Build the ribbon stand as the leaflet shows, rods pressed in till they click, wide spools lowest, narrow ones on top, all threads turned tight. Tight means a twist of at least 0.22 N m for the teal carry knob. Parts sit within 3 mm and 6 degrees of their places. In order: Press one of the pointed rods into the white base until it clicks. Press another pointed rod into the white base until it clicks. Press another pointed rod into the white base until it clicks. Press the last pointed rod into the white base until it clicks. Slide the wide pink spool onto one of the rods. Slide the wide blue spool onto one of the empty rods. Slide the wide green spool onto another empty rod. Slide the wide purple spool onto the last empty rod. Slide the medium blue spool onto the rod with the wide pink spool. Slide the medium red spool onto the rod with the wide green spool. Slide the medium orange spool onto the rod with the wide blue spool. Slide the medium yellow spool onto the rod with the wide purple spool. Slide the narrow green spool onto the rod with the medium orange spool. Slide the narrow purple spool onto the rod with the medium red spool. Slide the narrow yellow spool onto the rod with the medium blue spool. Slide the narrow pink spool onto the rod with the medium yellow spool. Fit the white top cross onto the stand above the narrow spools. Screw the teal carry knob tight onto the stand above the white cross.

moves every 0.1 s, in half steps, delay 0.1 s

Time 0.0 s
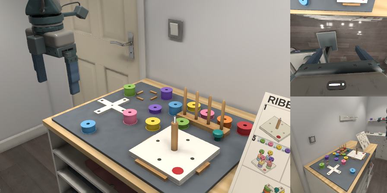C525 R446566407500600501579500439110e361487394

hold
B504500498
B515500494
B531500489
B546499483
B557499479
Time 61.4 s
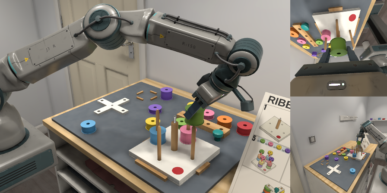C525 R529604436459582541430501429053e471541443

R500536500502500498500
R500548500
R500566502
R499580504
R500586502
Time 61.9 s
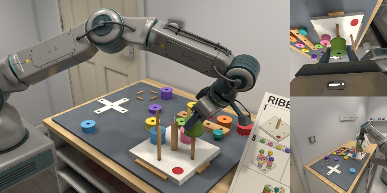C525 R529616436460582541430502429053e473546443

R500584502
R499578504
R499560504e513538506
R499540504e509528505
R499520504
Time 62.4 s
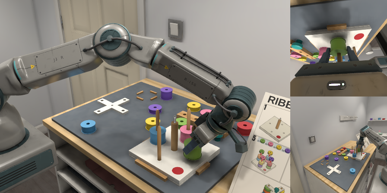C525 R529634436460582542429502429053e476555443

hold
hold
hold
R500500500500500500500
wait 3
R500500502500500500521
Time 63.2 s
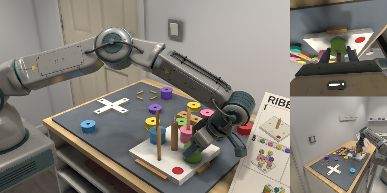C525 R529636436460582541429501429053e476555443

hold
hold
hold
R500488500502500500500
R500460502
R499430506
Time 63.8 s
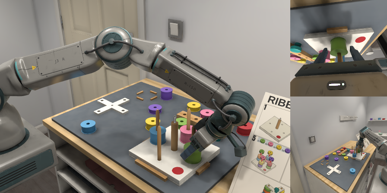C525 R529635437460582542429502429074e476554443

R496406518500504500500
R493398533500506500500
R492406559500508500500
R491424582500508502500
R491446600500508502500e470460556
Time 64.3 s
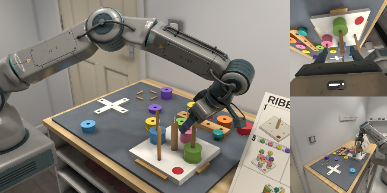C525 R528612445462582543426502432074e469539449

R489464610500508500500
R486480615500508500500
R486490617500508500500
R488502615500508500500
R490508616500510500500
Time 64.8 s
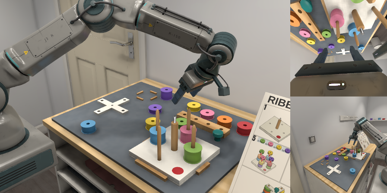C525 R525605473465582545422501438074e462532464

R488514615500510500500
R488516615500510500500e476504555
R488522615500510500500
R488526615500510500500
R489528613500510498500
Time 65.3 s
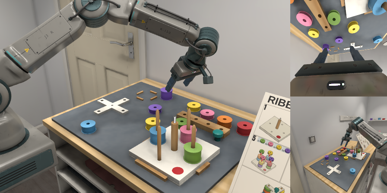C525 R522610502468582548417500445074e456533477

R489530612500508498500
R489534612500508500500
R489538612500508500500
R489540610500510500500
R489542610500510498500e490542547
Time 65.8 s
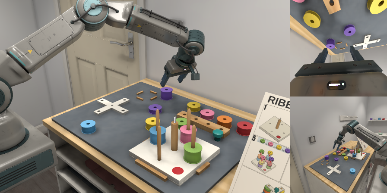C525 R519618530472582550413500451074e454540488

R489546608502508498500e492550545
R490550600500506498500
R493550582500506500500
R494544558500506500500
R498526528
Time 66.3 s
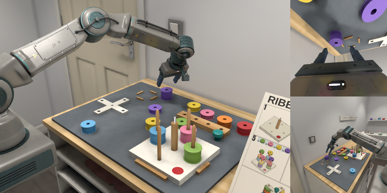C525 R516630554474582551410499456074e453553497

hold
hold
hold
hold
R500520500
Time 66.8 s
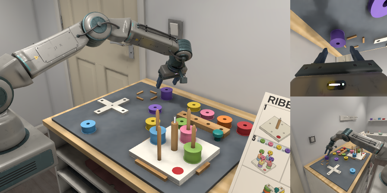C525 R516632556475582552410499457074e453554497

R502538498
R502548498
R502538500
R500520500
hold
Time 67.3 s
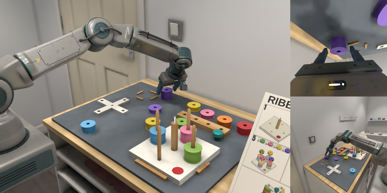C525 R517641556475582552410499457074e454559497

R500500498
hold
hold
R500500500502500500460
R500500500502500500460
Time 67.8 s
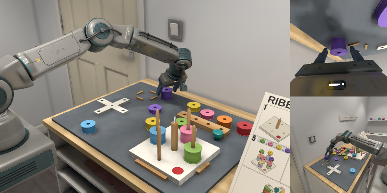C525 R517641556475582552410500457055e454559497

R500500500500500500460
R500500500500500500490
R499486492500500500490
R497460477500500500490
R494438453
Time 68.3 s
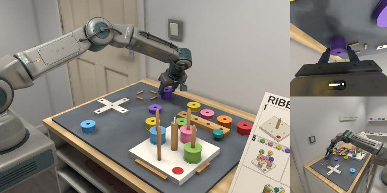C525 R517638554475582552409500458055e454555496

R492434424e480422483
R489440402e481422477
R488444395
R486448393
R487452391
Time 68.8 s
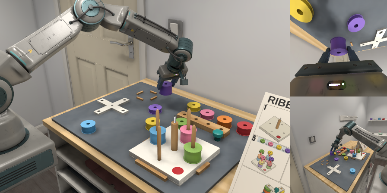C525 R514623532476582552409501458055e449536490

R487456389
R487458389
R489458388
R487460387e495462459
R487462387500500502500e495466461
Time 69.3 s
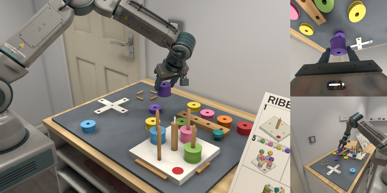C525 R511612504476582552409501458055e447523479

R487464389
R489464388
R487468385
R485470387
R487470387
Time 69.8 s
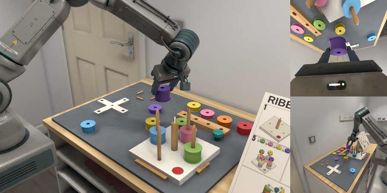C525 R508604476476582552409501458055e446515467

R487474385
R487478385e512494457
R487484385
R487492385
R490504398
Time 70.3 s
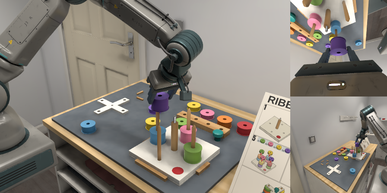C525 R505599447476582552409501457055e449513455

R492522424
R495526459
R498516484
R499504496
hold
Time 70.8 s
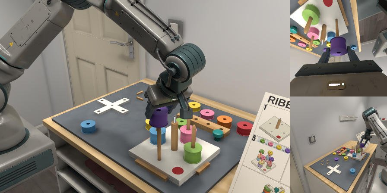C525 R504602436476582552410500457055e452516451

hold
hold
R502510500
R502522500
R502532500
R502538500
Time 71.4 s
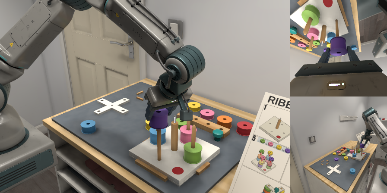C525 R504605436476582552410500457055e454517451

R500552500
R500568500e529536506
R500578500
R500582500
R500578500
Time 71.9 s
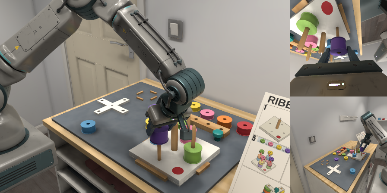C525 R504621436476582552409500457055e461525451

R500570500
R500554500
R500536500
R500518500
hold
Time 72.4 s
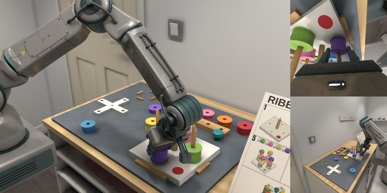C525 R504635436476582552409500458055e465532450

hold
R500500502502498500519
hold
R500500500
hold
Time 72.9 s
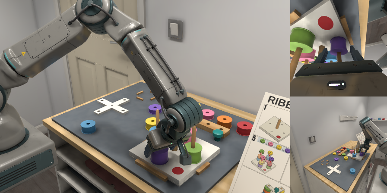C525 R504635436476582553410501457074e465532450

R496482501498498500500
R491450505498490500500e478472515
R475426519496480499500e462452527
R453422536496472497500e446438539
R432438553496468497500
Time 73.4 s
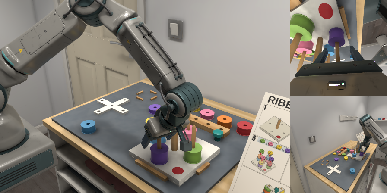C525 R500623440471583547415501447074e458524455

R419462564496464497500
R414484569494462497500
R412498571494460497500
R412508571497460495500
R412514569497460495500
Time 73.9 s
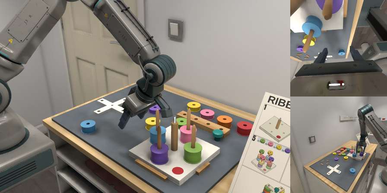C525 R478619457461586533437501422074e441510466

R414520567497460495500e440476540
R414524569497460495500
R416530569497460495500
R416532567497462495500
R418536566499464494500
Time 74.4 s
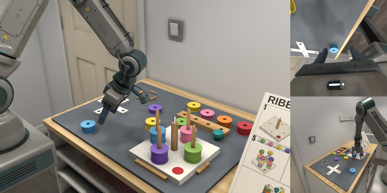C525 R457625474456589515467500406074e427505475

R418538566499466494500
R425538560499468496500
R436538554499474496500
R456530538501482496500e480510532
R477516517
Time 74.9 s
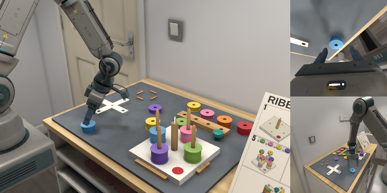C525 R439635488458591504491500400074e418506483

hold
hold
hold
hold
R502520500
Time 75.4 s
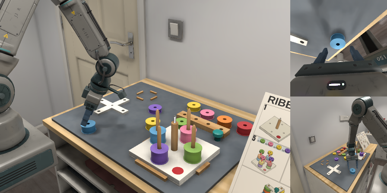C525 R439635488458591504492500400074e418506484

R504540501
R502548500
R502538500
R500520500
R500508500500500500500
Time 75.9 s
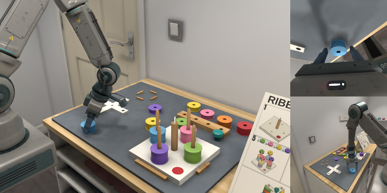C525 R439644488458591504492500400074e424512488

R500500500
hold
hold
R500500500500500500460
R500500500500500500460
R500500500500500500460
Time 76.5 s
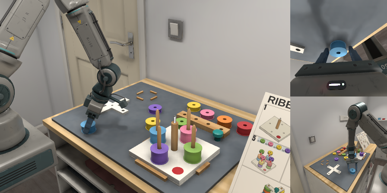C525 R439644488458591504492500400055e424512488

R500500500500500500490
R504484499500500500490
R508458497500500500490
R525434491
R545422484
R567424479
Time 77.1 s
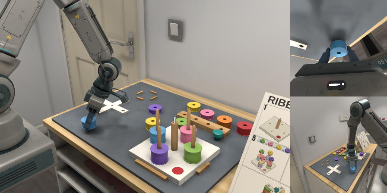C525 R442635487458591504492500400054e420506483

R580430477
R586438473
R589444472
R593450470e531514496
R593452470
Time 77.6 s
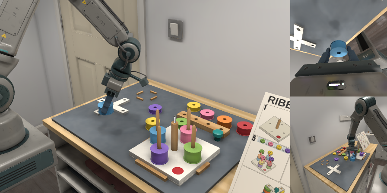C525 R463618481458591504492500400054e424505477

R595456471
R595458471
R597462469498502500500
R599464471
R599468471
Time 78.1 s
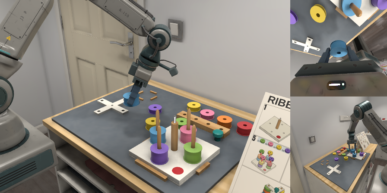C525 R487608474458590503492500400054e436512476

R601472469
R601476469
R601480469
R601488469
R601498469
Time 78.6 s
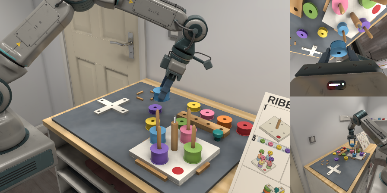C525 R512601466457590503492500400054e454525469

R586512473
R561528482
R534530490
R512518498
hold
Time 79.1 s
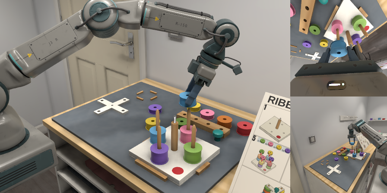C525 R529606461457590504492500400054e466540463

hold
hold
R502500500
hold
R500500500
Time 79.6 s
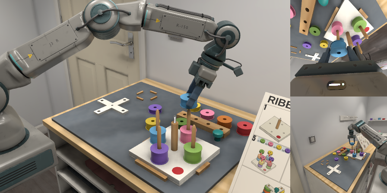C525 R529606461458591504492500400054e466540463

hold
R500502500
R502510500
R502520498502500500500
R502528498
R500532498
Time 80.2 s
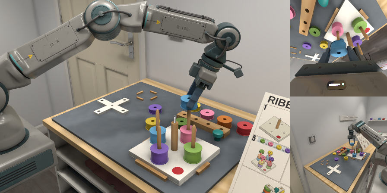C525 R529608461458590505492501400054e467541463

R500544500e507520511
R500558502
R500568502
R500568500
R500556500
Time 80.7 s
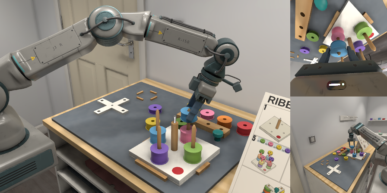C525 R529622461457590505492501400054e469547465

R500540500
R500518500
R500506500
hold
hold
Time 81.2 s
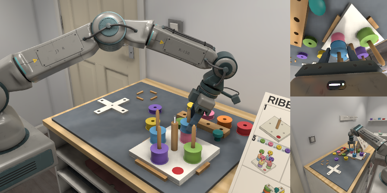C525 R529629461458590505491501400054e470549465

R500500500500500500520
hold
R500500500
hold
R506484501499498496500
R514456504498496488500
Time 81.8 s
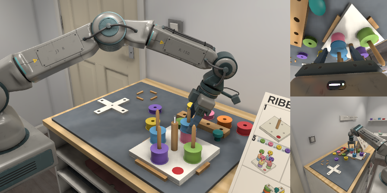C525 R529629461458590505492501400074e469549465

R533440513499496478500
R556446520498494467500
R577468527497494463500
R585488530497492461500
R585502530499492462500
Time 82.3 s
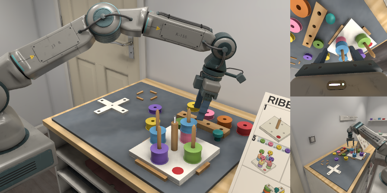C525 R542618465480598501496501400074e467543467

R583512527499492462500
R581518527499494462500
R579522527499494460500e499516522
R579526529501492460500e499520522
R579530529501492460500
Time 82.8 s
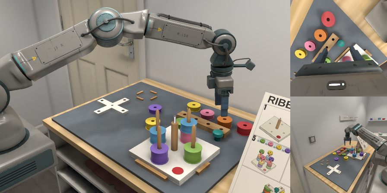C525 R562621472513599500502500400074e467548470

R581534527501492460500
R581542527501494460500
R573548526503494464500
R560554522502494468500
R541542514501496478500
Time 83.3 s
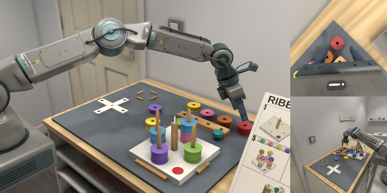C525 R581631479543590504508500400074e470558472

R517524506502498488500
hold
hold
hold
hold
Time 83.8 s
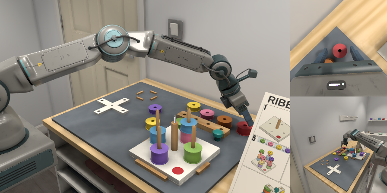C525 R584635480550587505509500400074e470560472

R499522496
R497542492
R497554492
R501542496
R500524500
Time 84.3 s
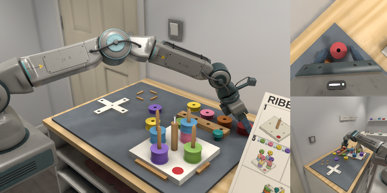C525 R584644479550587505509500400074e471564472

hold
hold
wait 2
R500500500498500500460
R500500500498500500460
R500500500500500500460
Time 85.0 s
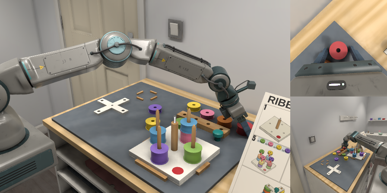C525 R584645479550587504509500400053e471565472

R500500500500500500490
R498494498500498500490
R491472495500494500490
R482444485500490500500
R462428469500484500500
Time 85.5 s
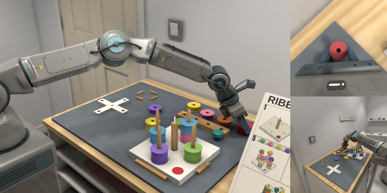C525 R583642479550587506512500401053e470558471

R444426452500478502500
R431430442502474502500e462376450
R425434441502472502500
R421442441500470502500
R422444439500468502500
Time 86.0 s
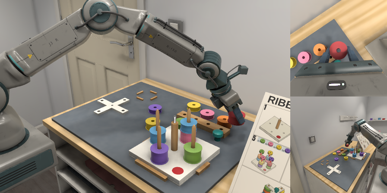C525 R568624467548586516531500405053e461529459

R422446435500468502500
R420448435500468502500
R418452434500468502500
R416454432500470502500
R417458430500472502500
